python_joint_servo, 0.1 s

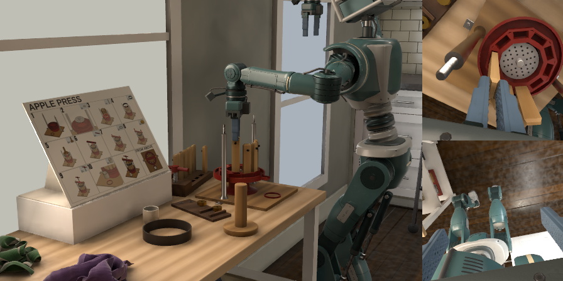R joints 156 38 -110 102 -37 104 -120, 313 -161 523, 0 0 -100, 0 -100 0, 110. L joints 108 106 -103 109 -94 96 21, 285 537 211, -1 1 -100, 30 -95 -1, 10. Torso joints 420. Base. Camera -605 2162 601, 51 -84 -21, -86 -52 0
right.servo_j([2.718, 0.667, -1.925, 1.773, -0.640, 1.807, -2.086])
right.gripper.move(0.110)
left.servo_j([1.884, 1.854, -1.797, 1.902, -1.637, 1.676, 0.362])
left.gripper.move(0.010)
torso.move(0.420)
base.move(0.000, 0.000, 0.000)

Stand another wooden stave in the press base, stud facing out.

left.servo_j([1.874, 1.858, -1.809, 1.906, -1.642, 1.655, 0.362])
left.gripper.move(0.007)
